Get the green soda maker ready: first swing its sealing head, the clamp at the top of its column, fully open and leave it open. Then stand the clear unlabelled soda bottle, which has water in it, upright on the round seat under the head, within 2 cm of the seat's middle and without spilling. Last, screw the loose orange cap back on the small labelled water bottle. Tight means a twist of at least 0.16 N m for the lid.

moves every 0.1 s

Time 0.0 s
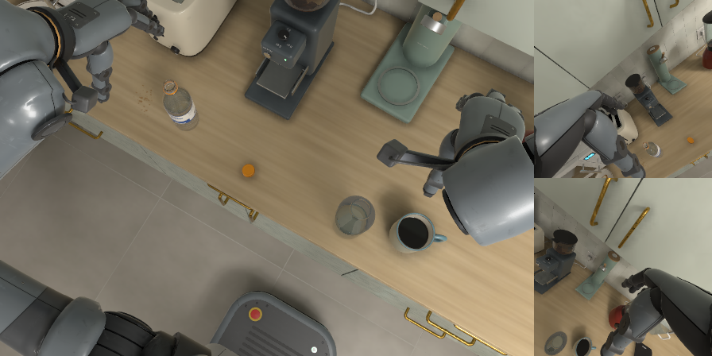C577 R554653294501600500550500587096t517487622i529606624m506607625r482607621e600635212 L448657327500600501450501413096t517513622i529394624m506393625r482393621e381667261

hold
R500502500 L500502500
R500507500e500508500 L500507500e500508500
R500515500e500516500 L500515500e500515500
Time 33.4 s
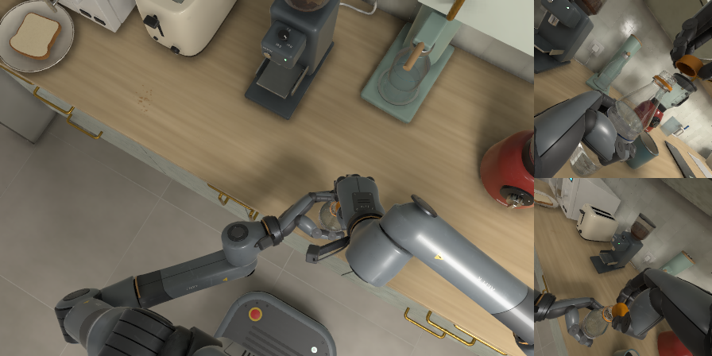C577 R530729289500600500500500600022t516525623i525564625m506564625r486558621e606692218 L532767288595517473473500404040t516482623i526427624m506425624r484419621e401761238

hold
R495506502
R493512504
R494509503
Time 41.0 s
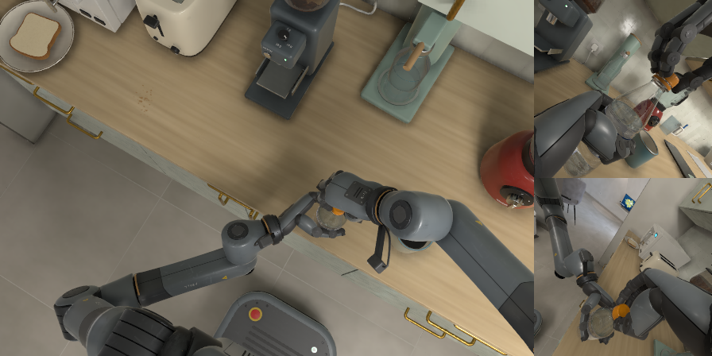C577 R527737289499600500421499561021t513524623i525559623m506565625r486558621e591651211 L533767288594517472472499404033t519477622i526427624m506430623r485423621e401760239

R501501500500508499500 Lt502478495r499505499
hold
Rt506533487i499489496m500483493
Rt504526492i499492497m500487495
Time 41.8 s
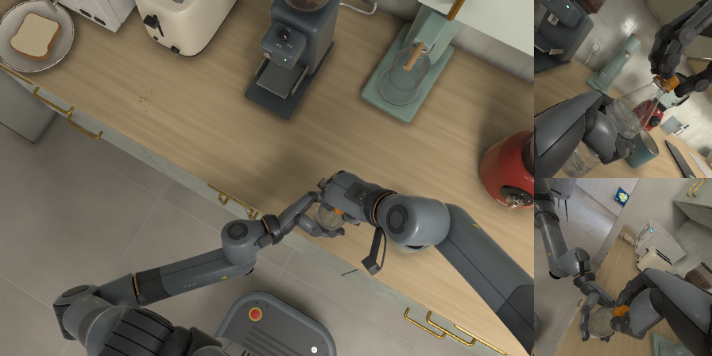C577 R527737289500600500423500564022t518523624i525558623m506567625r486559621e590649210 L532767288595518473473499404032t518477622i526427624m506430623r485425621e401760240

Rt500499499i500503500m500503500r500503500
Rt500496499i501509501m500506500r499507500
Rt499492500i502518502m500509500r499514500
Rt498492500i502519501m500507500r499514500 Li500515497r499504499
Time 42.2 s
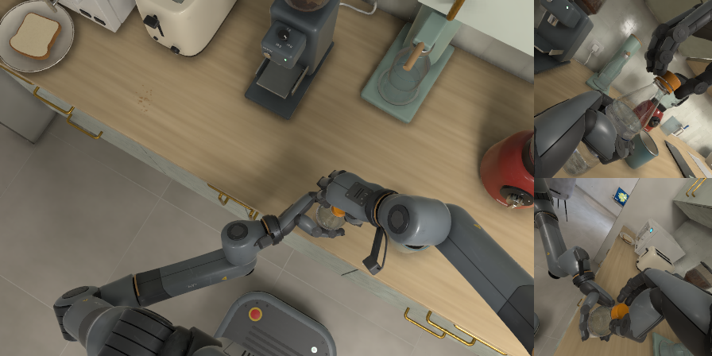C577 R528737290500600500423500564038t518518623i526571624m506574625r485569621e590649210 L532767288595517473473499404032t516477622i526428624m506430623r485424621e401760239

R499499500t498495500i501510501
Rt499500500i500502500
Rt500502500 Li500513498r499505499
hold
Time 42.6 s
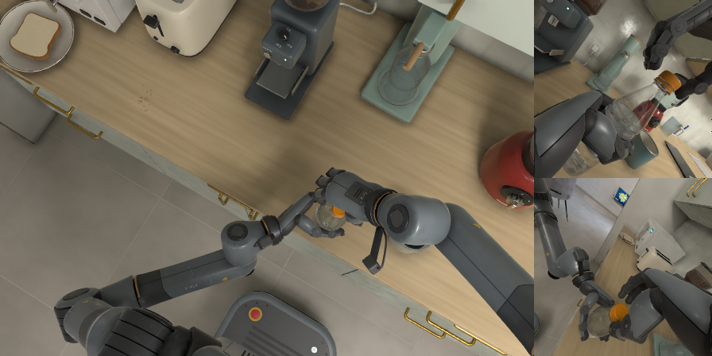C577 R528737290500600500423500564043t517516623i526576624m506576625r485576621e590649210 L532767288595517473473500404032t516477622i526428623m506430623r485424620e401760238

hold
hold
Li500513498r499504499
Li500513498r499504499
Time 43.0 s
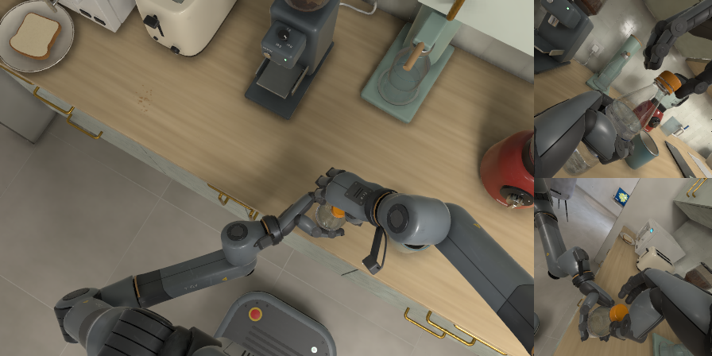C577 R528737290500600500423500564043t517517623i526576624m506576625r485576621e590649210 L532767288595517473473500404032t516477622i526428624m506430623r485424620e401760238

R504500502 Li500513498r499504499
R507500504500496500500 Li500514498r499504500
R505500503500478500500 Li500514498r499504500
R501500501500458500500e510529522 Li500514498r499504500
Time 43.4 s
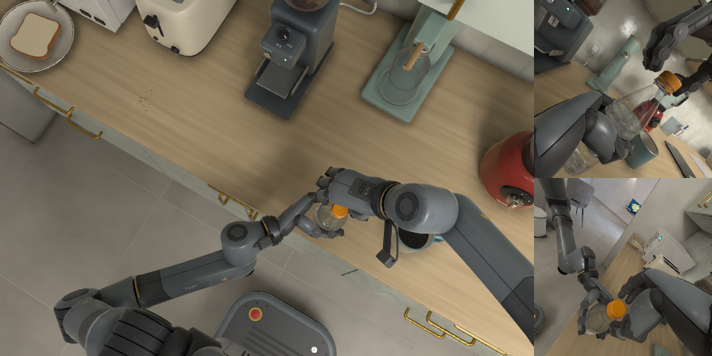C577 R529737291500600500415500553043t517517623i526576624m506576625r485576621e592654212 L532767288595517473473500404032t516477622i526428624m506430623r485424621e401760238

R500500501500449500500 Lt504477495i500514498r499505499
R499500501500450501500 Li500514497r499505499
R498500500500469501500 Li500514497r499505499
R498499499500488500500 Li500514497r499505499
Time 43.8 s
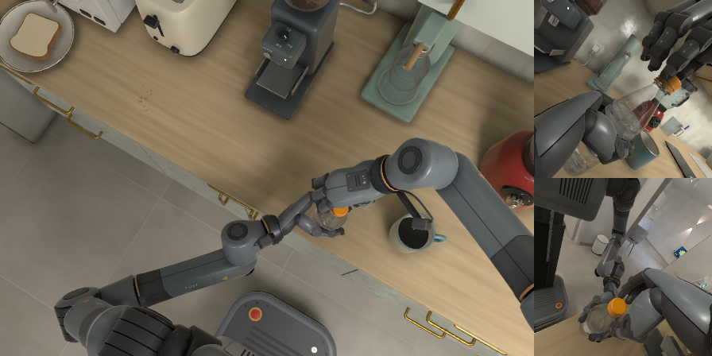C577 R529737292499600500401499489043t517517623i526576624m506576625r485576621e592664223 L532767288595517473473500404032t516477622i526429623m506430623r485424621e401760238

Li500513498r499505499
Li500512498r499504499
Li500512498r499504499
Li500513498r499504499
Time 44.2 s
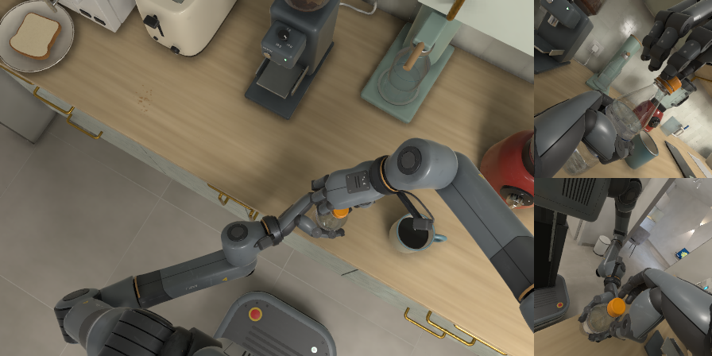C577 R530737291500600500401500489043t517517623i526576624m506576625r485576621e591664224 L532767288595517473473500404032t516477622i526428623m506430623r485424620e401760238

R499501499t500505500i500496500m500494499r500495500 Li500513498r499504500
R497502496 Li500513498r499504500
R497501495i500496500m500495500r500495500 Li500513498m500504499r499504500
Rt500503500i500496500m500496500r500495500 Lt504477495i500513498r499505499
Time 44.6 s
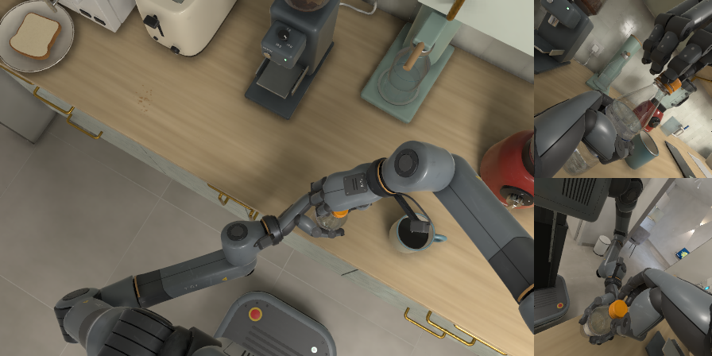C577 R529737290500600500401500489033t517521623i526572624m506571624r485571621e591664223 L532767288595517473473500404032t516477622i526428623m506430623r485424621e401760238

Rt500503500i500496500m500496500r500495500 Li500513498r499505499
Rt500503500i500496500m500495500r500495500 Li500513498r499505499
R500500500t500504500i500496500m500496500r500495500 Li500513498r499505499
Rt500499500i500496500m500496500r500495500 Li500513498r499505499
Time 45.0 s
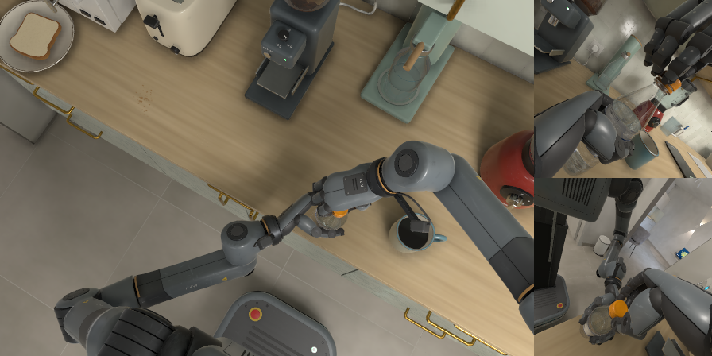C577 R529737290500600500401500489026t517524624i525568625m506565624r486565621e591664223 L532767288595517473473500404032t516477622i526428624m506430623r485424621e401760238

Ri500501500m500495500r500495500 Li500513498r499505499
Rr500495500 Li500513498r499504499
Rm500495500r500495500 Li500514498r499504499
Rm500495500r500495500 Li500514498r499504499
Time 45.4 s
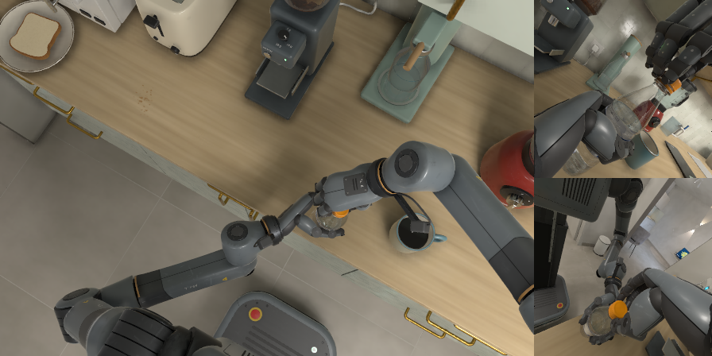C577 R529737290500600500401500489027t517521624i526569624m506561625r486559621e591664223 L532767288595517473473500404032t516477622i526428624m506430623r485424620e401760238

Rt500511498i500495499m500498499r500501500 Lt505477495i500514498r499504499
Rt501519496i499491498m500497498r500502500 Li500514497r499504500
Li500514497r499504500
Rt502518496i499491498m500494497r500499500 Li500514498r499504499
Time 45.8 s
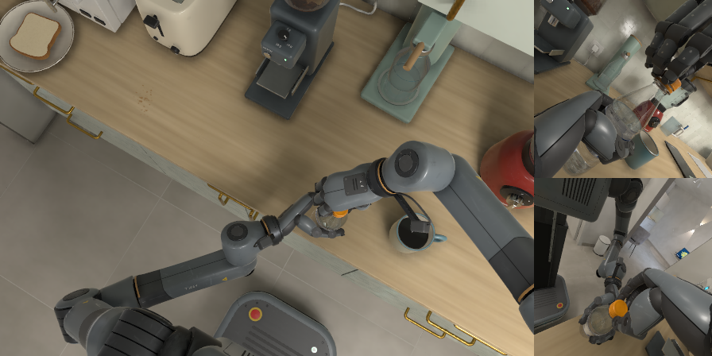C577 R529737290500600500401500489022t516526623i525567624m506562625r486560621e591664223 L532767288595517473473500404032t517477622i526429623m506430623r485424621e401760238

Rt503520495i499488497m500492497r500499500 Li500512498r499505499
Rt503524493i499486496m500491496 Li500513498r499505499
Li500513498r499504499
R500500499500505500500i499485496m500490497r500499500 Li500513498r499504499
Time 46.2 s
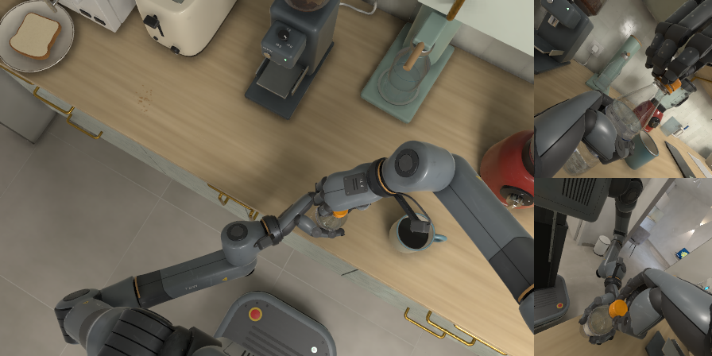C577 R529737290500600500401500490021t516526623i525567624m506561624r486559621e591664223 L532767288595517473473500404032t517477622i526428624m506430623r485424620e401760238

R500500500500513500500 Li500513498r499504499
R501500500500518500500 Li500513498r498504499
R501500499500519500500t506527491i499485495m500489495 Li500513498r498504499
R501500499500519499500t508530489i499484494m500488494 Lt504477495i500513498r498504499
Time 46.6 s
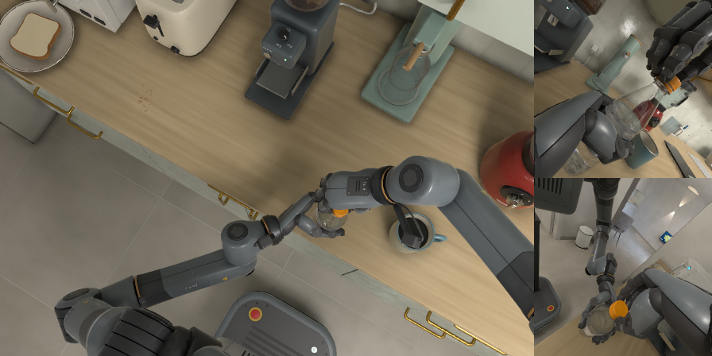C577 R529737290499600500401500515021t512526623i525565624m506561625r486558621e593661219 L532767288595517473473500404032t517477622i526428624m506430623r485425620e401760238

R501500500500520499500t510533488i499482494m500487494 Li500514498r498504500
R500500500500520500500t511535486i498481493m500487494 Li500514498r498504500
R500500499500520500500i498480493m500489495 Li500513498r498504499
R501500499500520499500t512533487 Li500514498r498505499
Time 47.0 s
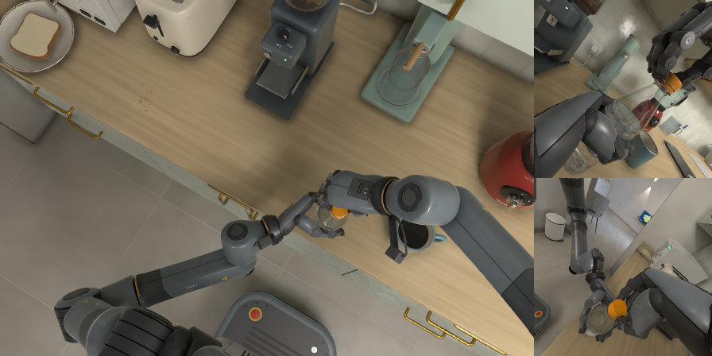C577 R529738290500600500410500543016t511529622i525566624m506557623r486558621e594657214 L532767288595517473472500404032t516477622i526428624m506430623r485424621e401760238

R501499499500520499500 Li500514498r498505499
R500499499500516500500t514531487i498478492m500493497 Li500514498r498505499
Rt512528488i498476491m500500501 Li500513498r498505499
R499500499500502499500 Li500513497r498505499
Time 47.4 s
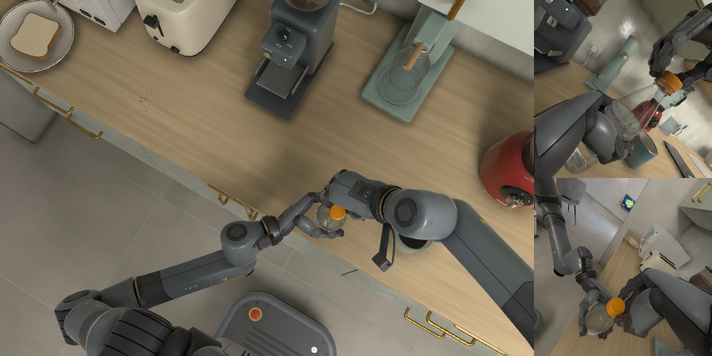C577 R529737290499600500419500558010t513533622i525567625m506551621r486558621e592653211 L532767288595517473472501404032t515478622i526428624m506430623r485424621e401761237

Li500513498r498505499
Rt513527489m500499499 L500500500499499502500t507477495i500513498r498505499
R499500499500500500500 L500500500i500512498r498505499
Li500513498m500503499r498505499
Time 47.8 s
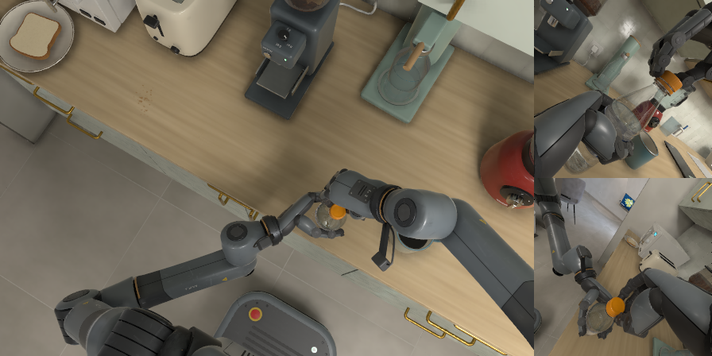C577 R529738290499600500419499559010t513532622i525567625m506550621r486558621e592652211 L532767288595517473473501404032t515477622i526429624m506430623r485424621e401761237

Li500513498r498505499
Rt507514496i499488497 Li500512498r498505499
Rt499500500i500499500 Li500513498r498505499
Rt500499500i500501500m500501500r500501500 Li500513498r498505499
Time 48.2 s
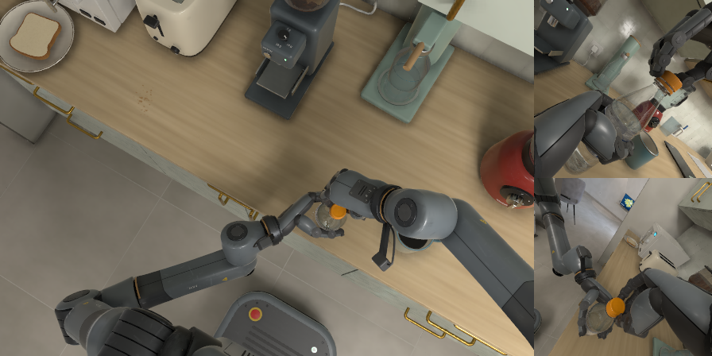C577 R530737290499600500419499559012t512530622i525568625m506550620r486558621e592653211 L532767288595517473473501404032t516478622i526428624m506430623r485424621e401761237

Rt501499500i500502500m500502501r500502500 Li500513498r498505499
Rt502499500i500502500m500503501r500503500 Li500513498r498505499
Rt502498500i500502500m500504501r500504500 Li500513498r498505499
Rt503492501i501507500m500515502r499513500 Li500513498r498505499
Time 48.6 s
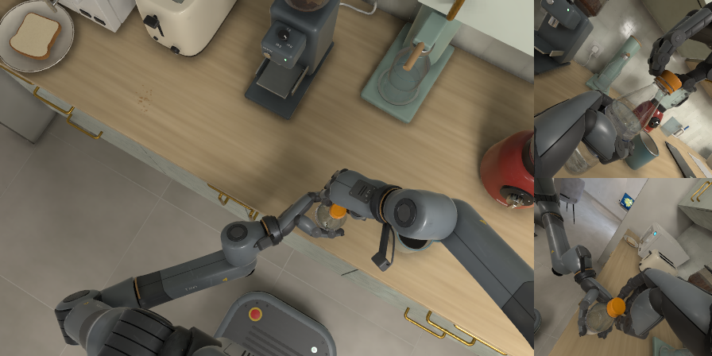C577 R530737290500600500419500559017t513528622i526571625m506553621r486561621e592652211 L532767288595517474473501404032t516478622i526428624m506430623r485424621e401761237

Rt504487501i501510500m500524503r499513500 Li500513498r498505499
Rt504490501i501507500m500525503r499511500 Li500513498r498505499
Rt502495500i500502499r499506500 Li500513498r498504499
R500499499t501500500i500498499m500503500 Li500513497r498504499
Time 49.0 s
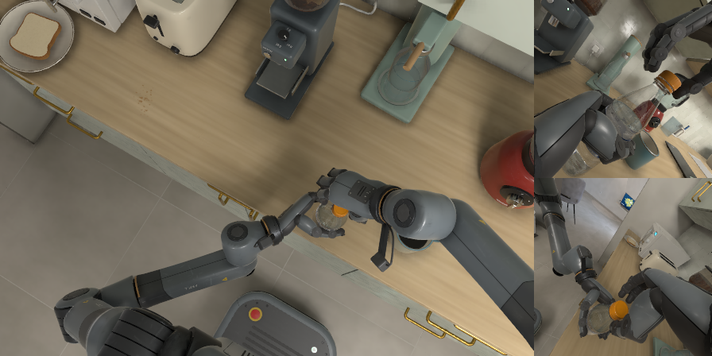C577 R529738290500600500419500559044t517518623i526579625m506578624r485574621e592652211 L532767288595518474473500404032t518478622i526428624m506430623r485425620e401760238

Ri500496499m500497500 Li500513497r498504499
Ri500497500 Li500513497r498504500
Li500513498r498504500
Li500512498r498504499
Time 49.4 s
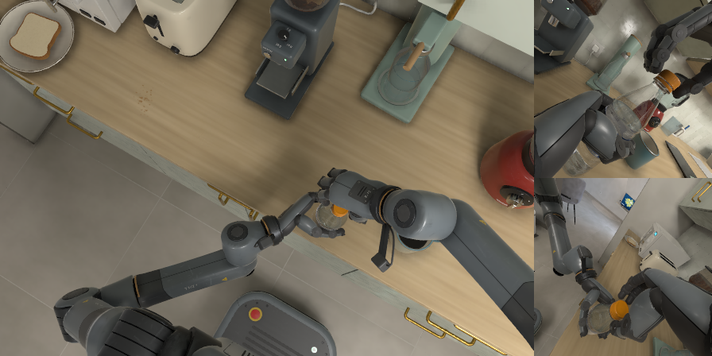C577 R529737290500600500419500559040t517518623i526575624m506575624r485575621e592652211 L532767288595518474473500404031t518477622i526429623m506430623r485425621e401760239

Lt503477494i500512498r498504499
R499500499 Li500513498r498504499
R498500497 Li500513498r498504499
R497499496500489500500 Lt503478495i500513498r498504499
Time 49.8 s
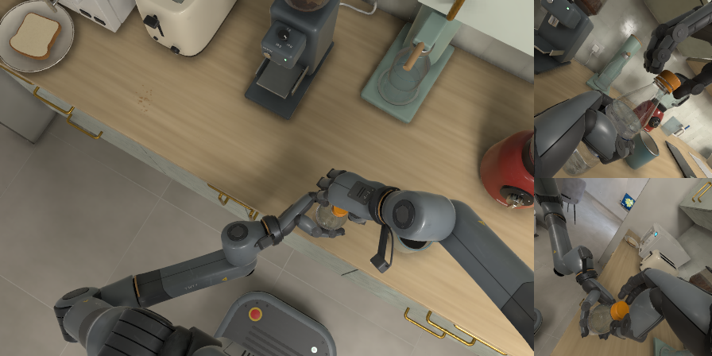C577 R529737289500600500418500557040t517519623i526575624m506575624r485575621e592652210 L532767288595518474473500404031t518477622i526428623m506430623r485425620e401760239

R498499497500470500500 Li500513498r498504499
R500500499500456500500e504526524 Li500513498r498504499
R500501500500452500500 Li500513498r498504500
R499500500500462501500 Li500513498r498504500
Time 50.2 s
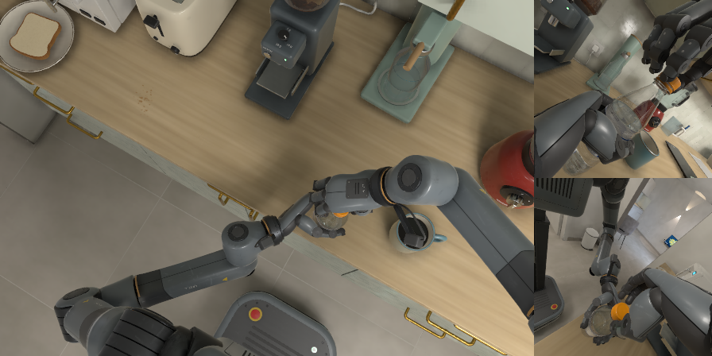C577 R529737289500600500400500499040t517519623i526575624m506575624r485575621e593661219 L533767288595518474473500404031t517477622i526428623m506430623r485424620e401760239

R498499500500481501500 Li500513498r498504500
Li500513498r498504499
Li500513498r498505499
R501500498 Li500513498r498505499
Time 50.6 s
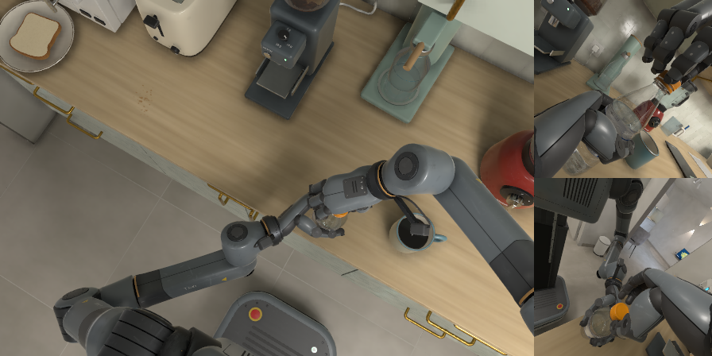C577 R528737289499600500401499489040t517519623i526575624m506575624r485575621e592664223 L532767288595518474473500404031t517477622i526428623m506430623r485425620e401760239

R501500500t500504500i500496500m500496500r500495500 Li500513498r498504499
R501500502 Li501513498r498504499
R500500502t500504500i500496500m500496500r500495500 Li501513498r498504499
Rt500504500i500496500m500496500r500495500 Li501513498r498504499
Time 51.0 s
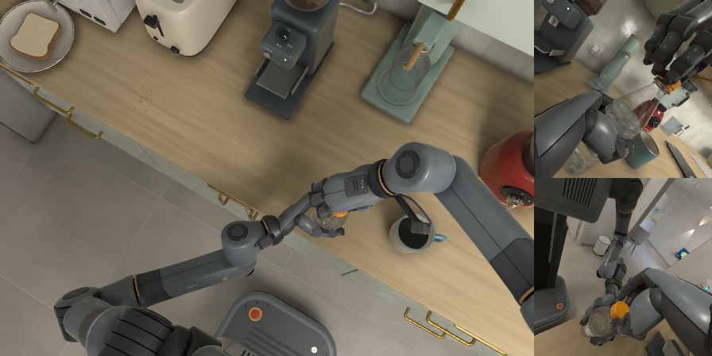C577 R529737289499600500401499489032t517522623i526571624m506571624r485570621e592664223 L532767288595518474473500404031t517477622i526428623m506430623r485424620e401760239

Rt500499500i500496500m500496500r500495500 Li501513498r498504499
Ri500496500m500496500r500495500 Lt503478495i501513498r498504499
Ri500496500m500496500r500495500 Li501513498r498504500
Ri500496500m500496500r500495500 Li501513498r498504500
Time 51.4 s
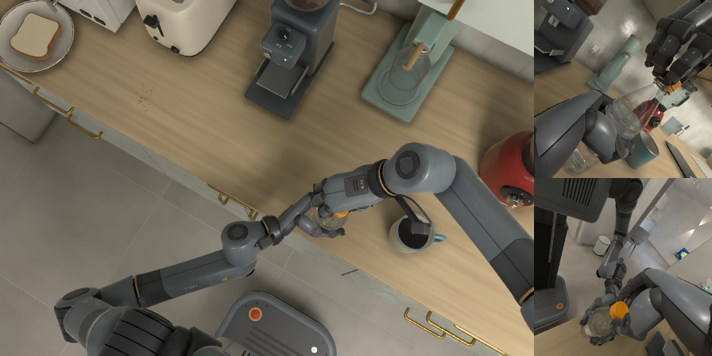C577 R529737289499600500401499489029t517521623i525567624m506566624r486565621e592664223 L532767288595518474473500404031t517477622i526428623m506430623r485424620e401760238

Ri500496500m500496500r500495500 Li501513498r498504500
Ri500501500m500496500r500495500 Li501513498r498504499
Rm500496500r500495500 Li501513498r498505499
Rm500499500r500495500 Li501513498r498504499
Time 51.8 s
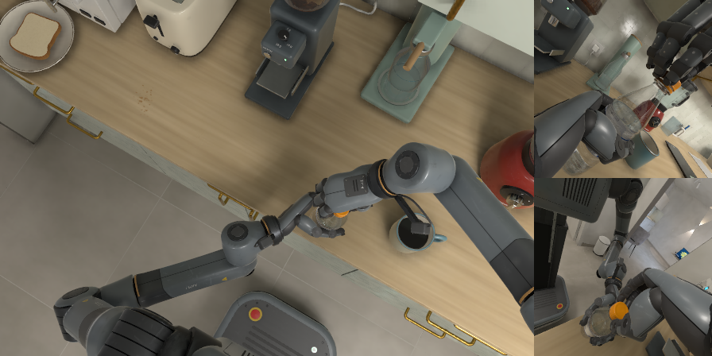C577 R529737289499600500401499489028t517520623i525566625m506562624r486558621e592664223 L532767288595518474473500404031t517477622i526428623m506430623r485424620e401760239

Rt501514498i499492498m500498499r500500499 Li501513498r498504499
Rt501523495i499487497m500496498r500501500 Li501513498r498504499
Rt501518496i499490497m500496498 L499499499501500500500i501513498r497504499
Rt502519495i499489497m500494498 Li501513498r497504499
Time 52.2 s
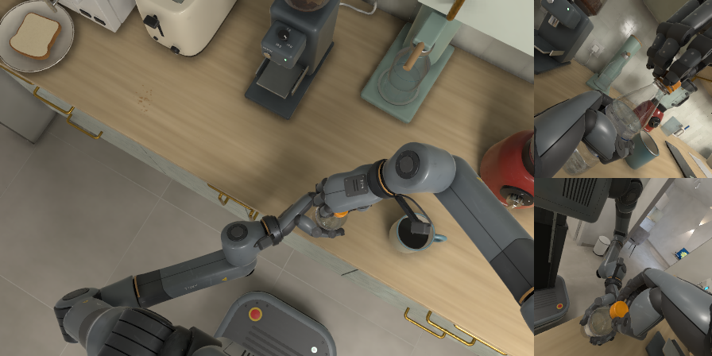C577 R529737289499600500401499489023t516524623i525565625m506563624r486558621e592664223 L532767288595518474473500404031t517477622i526428623m506430623r485424620e401760238

Rt503521494i499486496m500493497 L500499500i501513498r497504500
R500500500500504499500t503525493i499484495m500492497 L500499500i501513498r497504500
R501500499500512499500t503528491i498481494m500489496r500499500 Li501513498r497504500
R501500498500517500500t504529490i498480493r500498500 Li501513498r497504499
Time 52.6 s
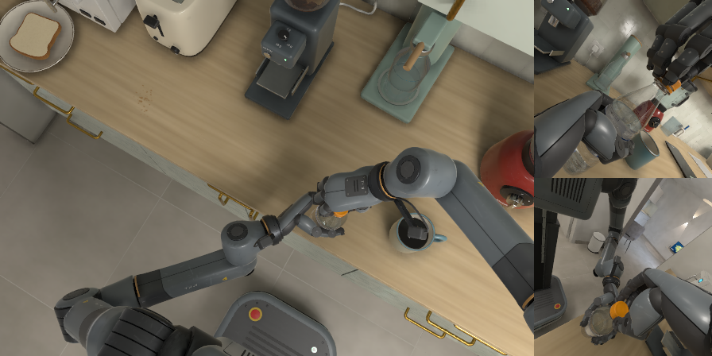C577 R529737289500600500400500501022t514524623i525564625m506563624r486558621e593663221 L532767288595518474473500404031t517477622i526428623m506430623r485424620e401760238

R500499498500519500500t505530490 Li501513498r497505499
R500499498500519500500t508533488i498479492m500487495 Li501513498r497504499
R500500499500519500500t510537485i498478491m500485494 Li501513498r497504499
R500500500500519499500t511538485 Li501513498r497504499
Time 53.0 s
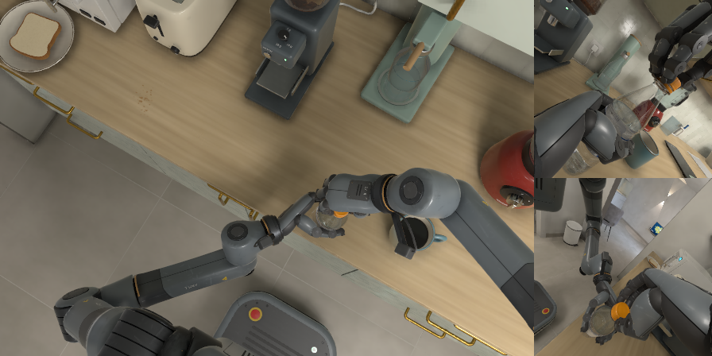C577 R529737289499600500404499528022t510525623i525562624m506564625r487556621e595660216 L532767288595518473473500404031t517477622i526428623m506430623r485424620e401760239

R500500501500519499500 Li501513498r497504499
R501499501500519499500t514538485m500484493 Li501513498r497504499
R501499500500519499500 Lt503479495i501514498r497504499
R501500500501515500500t518538485i498481493 Li501514498r497504500
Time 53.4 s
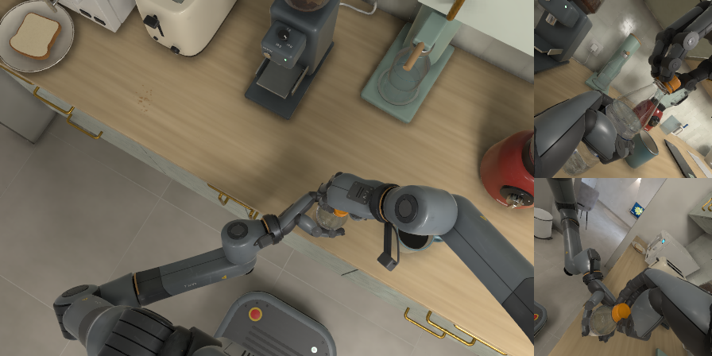C577 R529737289499600500414500551021t506525622i525560624m506564625r487556621e593655212 L533767288594518472472500404031t517476622i526427624m506430623r485425620e401760240

R501500501501509500500t520539485 Li501514498r497504500
R502500501500504499500 Li501514498r497504500
Rt522539484i498481492 Li501514498r497504499
Li501514497r497505499
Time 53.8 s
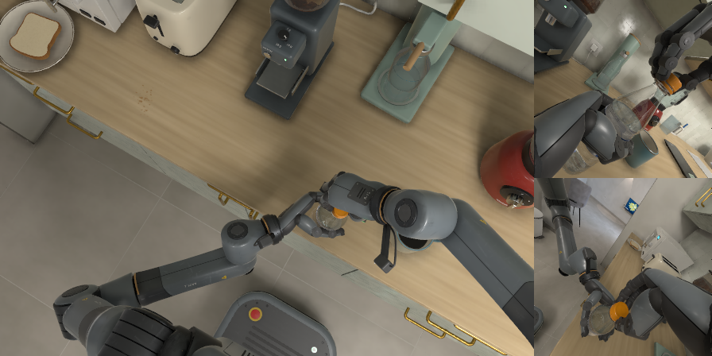C577 R529737289499600500416499555021t511525623i525563625m506561624r487556621e593654211 L533767288594518472472500404031t516476622i526427624m506430623r485424621e401760240

Rt510521495i499488496m500493497 Li501514498r497505499
Rt498500500i500499500m500501500 Li501514498r497505499
Rt498499500i500499500m500502500r500501500 Li501513498r497505499
Rt499498500i500501500m500502500r500502500 Li501514498r497504499
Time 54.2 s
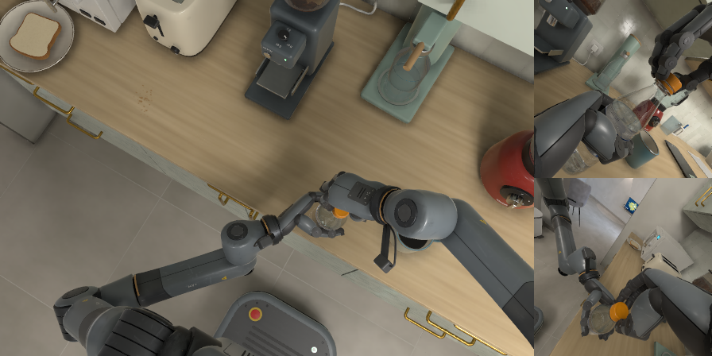C577 R529737289499600500417499555024t508523623i525564625m506563625r487557621e593653211 L532767288595518473472500404031t516476622i526428624m506430623r485425620e401760239

Rt501498500i500501500m500502500r500503500 Lt504479495i501514498r497504499
Rt501498500i500502500m500503500r500504500 Li501514498r497504499
Rt504494500i501508499m500508500r499513500 Li501514497r497504500
Rt506491500i501515499m500513500r498518500 L500499499500500500500i501514497r497504500
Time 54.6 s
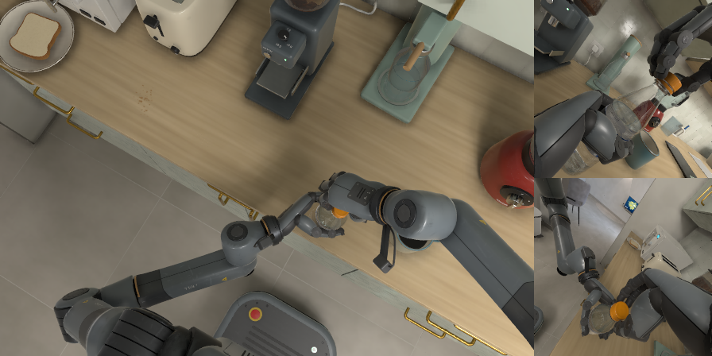C577 R529737289500600500417500556034t511519623i526569625m506569625r486566621e593653211 L532767288595518474473500404031t516476622i526428623m506430623r485425620e401760238

Rt506488500i502518499m500517500r498521500 Li501514498r497504500
Ri501513500m500514500r499515500 Li501512498r497504499
Rt502495500r499509500 Lt504479495i501512498r497504499
Li501513498r497504499
